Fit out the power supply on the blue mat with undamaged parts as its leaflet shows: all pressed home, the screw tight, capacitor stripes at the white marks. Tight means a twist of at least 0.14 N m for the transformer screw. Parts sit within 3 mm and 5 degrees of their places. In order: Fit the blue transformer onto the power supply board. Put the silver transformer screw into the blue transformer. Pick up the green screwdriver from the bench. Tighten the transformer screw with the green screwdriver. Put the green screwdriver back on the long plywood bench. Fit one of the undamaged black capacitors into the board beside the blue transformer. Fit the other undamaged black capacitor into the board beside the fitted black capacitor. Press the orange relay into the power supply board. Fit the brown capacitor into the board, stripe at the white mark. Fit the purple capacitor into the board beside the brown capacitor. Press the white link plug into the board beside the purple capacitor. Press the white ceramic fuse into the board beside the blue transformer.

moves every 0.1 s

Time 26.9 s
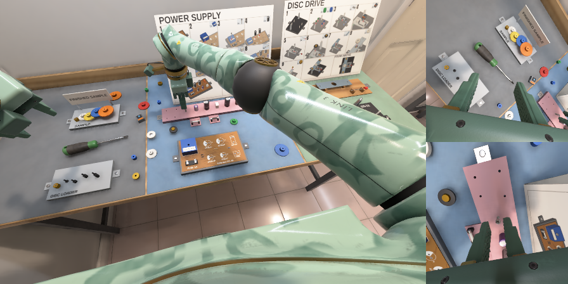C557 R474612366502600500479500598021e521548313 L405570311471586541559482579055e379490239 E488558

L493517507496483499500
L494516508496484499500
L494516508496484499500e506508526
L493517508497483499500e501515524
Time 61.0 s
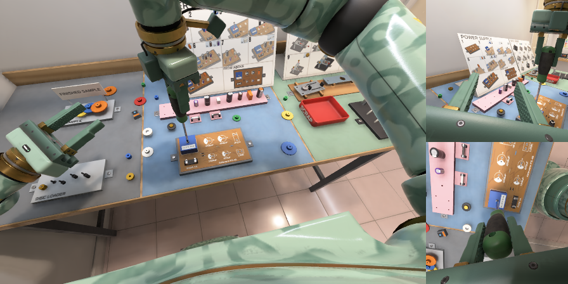C557 R483566320501600502550501413033e553527323 L435567315562491578578515439056e377575203 E488558

R501502500500549499500e495514500
R501498500500530499500
R501494500500508499500
R501494500501481499500
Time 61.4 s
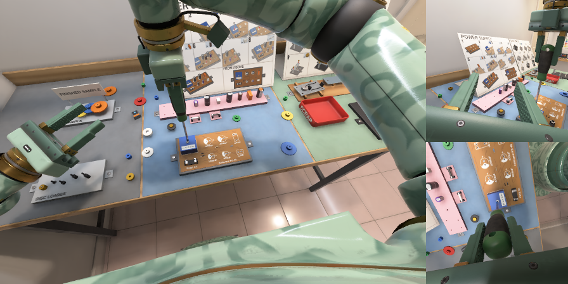C557 R483565320503600501521501402033e552530323 L434567315562491578578515439056e378575203 E488558

R500497499501459500500
R500498499500450500500
R500499500500449500500
R500499501500449500500
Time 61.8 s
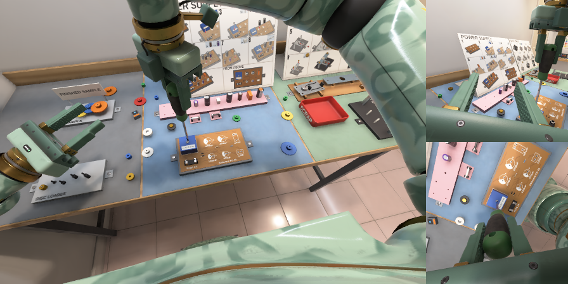C557 R483565320502600503582500443033e553524323 L434567315562491578578515439056e378575203 E488558

R500499500500449500500
R500499500500448501500
R499499500500448501500e502493499
R499499499500449500500
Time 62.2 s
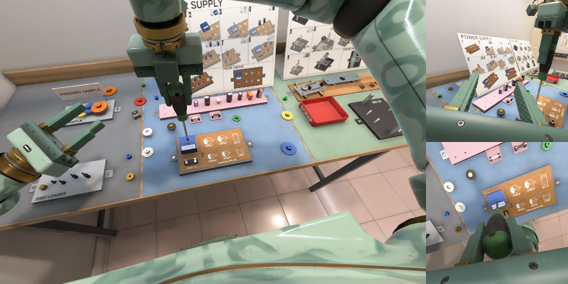C557 R483565320501600503598499518033e554519322 L434567315562491578578515439056e378575203 E488558

R499499499500449500500
R500499499500448500500
R500499499500448500500
R500499499500449500500
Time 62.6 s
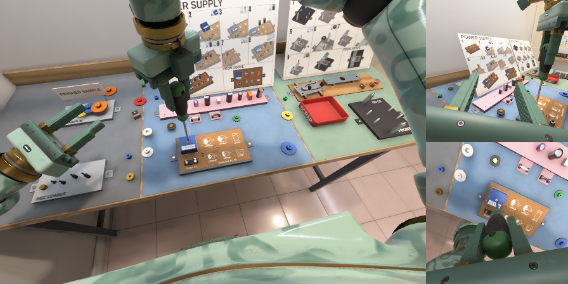C557 R482565320500600502557498582033e555515321 L434567315562491578578515439056e378575203 E488558

R499499500500449500500
R500499499500448500500
R500499499500448500500
R500500499500449500500e499497499
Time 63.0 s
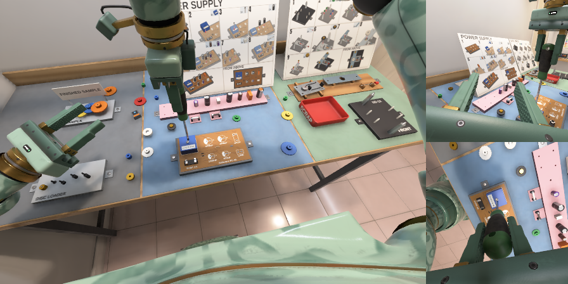C557 R482565320500600501483499598033e555511320 L434567315562491578578515439056e378575203 E488558

R500499499500449501500
R500499498500448500500
R501499498500448500500
R500499499500448500500
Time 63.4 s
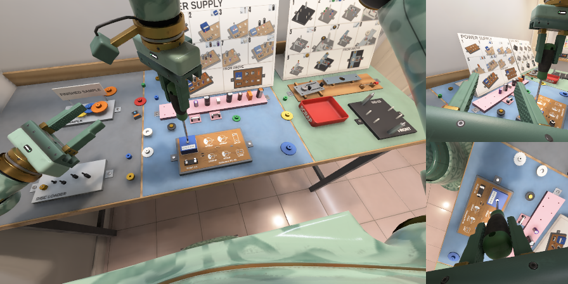C557 R482565320500600500418500557033e555509320 L434567315562491578578515439056e378575203 E488558

R500500499500449500500
R501500499500449500500
R501499499500452500500
R501499499500470500500
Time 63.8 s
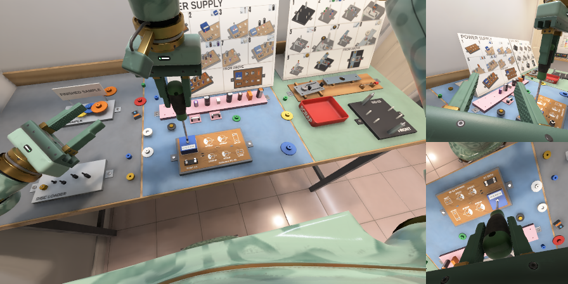C557 R483565319501600500401501489033e555507319 L434567315562491578578515439056e378575203 E488558

R500499500500489500500
hold
hold
R500499499
R500500498
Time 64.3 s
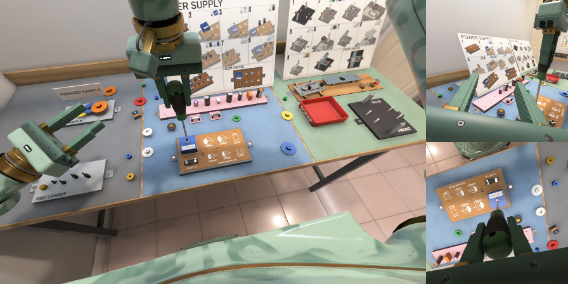C557 R482565319501600500401501485033e554506319 L434567315562491578578515439056e378575203 E488558

R500504498
R501507499500503500500
R500505500500521500500
R500502500500541500500
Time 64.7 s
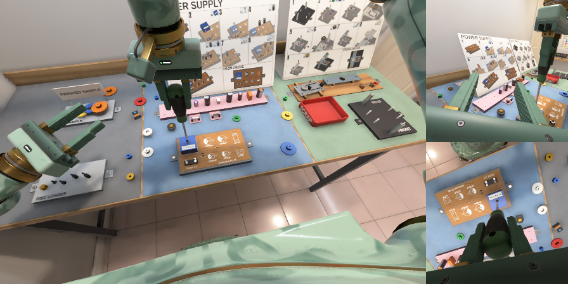C557 R482567319501600500400501498033e554508319 L434567315562491578578515439056e378575204 E488558

R500502500500551500500e500509503
R500502501500552500500
R500502501500552500500
R500502501500553500500
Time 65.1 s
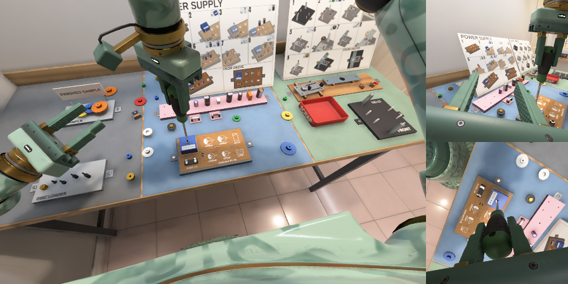C557 R482567319500600500427500568033e555511320 L434567315562491578578515439056e378575204 E488558

R500502501500553500500
R501502501500552500500e499510503
R501502502500552500500
R501502502500552500500
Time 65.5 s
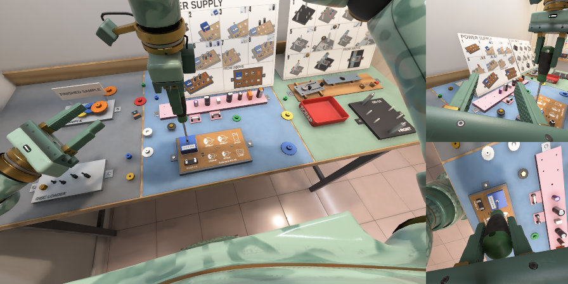C557 R482566320499600502497498600033e555513321 L435567315562491578578515439056e378575203 E488558

R501502502500552500500
R502502501500553500500
R502502501500553499500e500513503
R502502501500550499500
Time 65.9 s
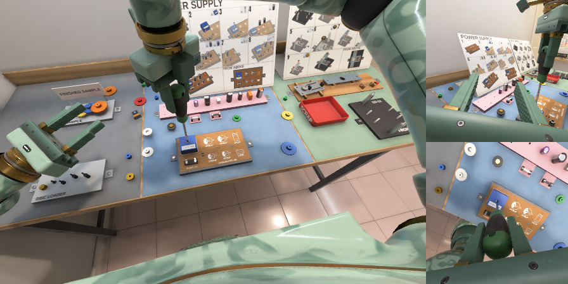C557 R482566320499600503568498573033e555517322 L435567315562491578578515439056e377575203 E488558

R502502501500538499500
R502502500500525500500
R502502500500519500500
R501502500500518499500
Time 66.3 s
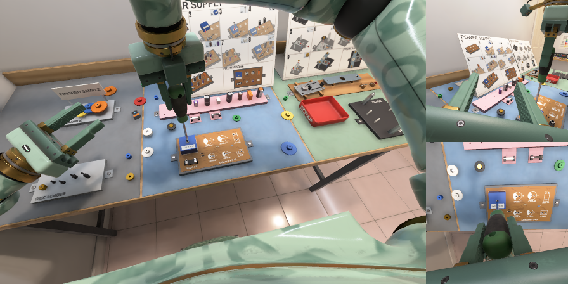C557 R482566320500600503593499537033e555520322 L435567315562491578578515439056e377575203 E488558

R501502500500518499500
R501502500500520499500
R502502500500532499500
R502502500500545499500
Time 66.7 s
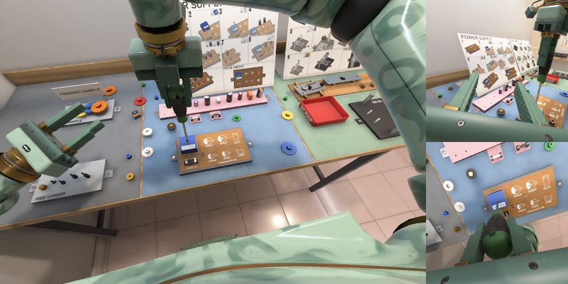C557 R482566320501600503600499502033e554521323 L435567315562491578578515439056e377575203 E488558

R503503500500551499500
R503503500500552499500
R502503500500552499500
R502503500500553499500e496515501
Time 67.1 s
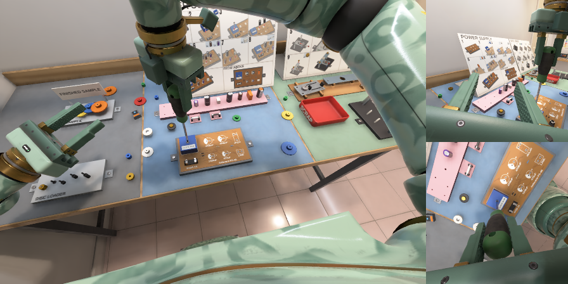C557 R483566320502600503573501432033e553525323 L435567315562491578578515439056e377575203 E488558

R502503499500553499500
R502502499500549499500
R501498500500531500500
R501494500500508500500
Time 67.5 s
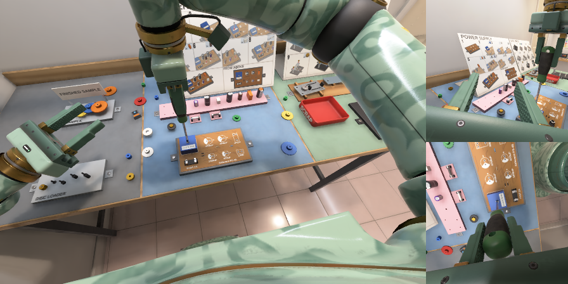C557 R483566319502600501517501401033e552530323 L435567315562491578578515439056e378575203 E488558

R501494501501480499500
R500497500501459499500
R499498500500450500500
R500499501500449501500
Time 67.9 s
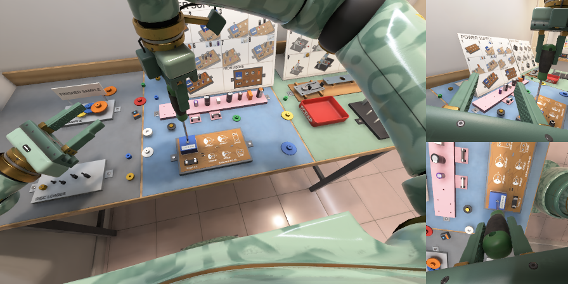C557 R483565320503600503562500422033e553525323 L435567315562491578578515439056e378575203 E488558

R500499501500449500500e502492499
R499499500500449500500
R498499499500449500500
R499499500500448500500
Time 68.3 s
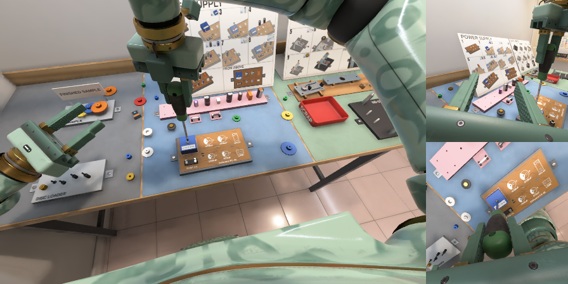C557 R483565320502600503599499488033e554521322 L435567315562491578578515439056e378575203 E488558

R499499500500448500500
R499500499500449500500
R499499499500449500500
R499499499500449500500
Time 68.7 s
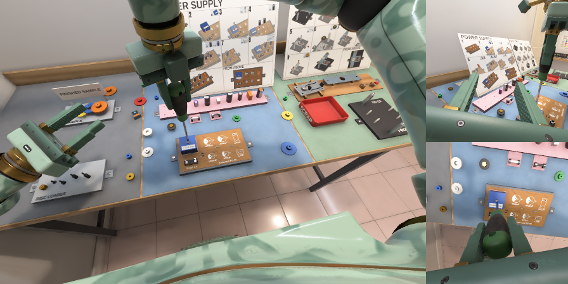C557 R482565320500600503579498562033e555516322 L434567315562491578578515439056e378575203 E488558

R500499499500448500500
R500499498500448501500
R500499498500449500500
R500499498500449500500e500496499
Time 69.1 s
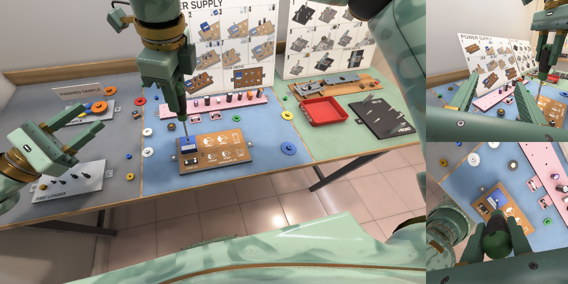C557 R482565320500600502512498599033e555512321 L434567315562491578578515439056e378575203 E488558

R500499498500448500500
R500500499500448500500
R500499499500449500500
R501499498500449500500
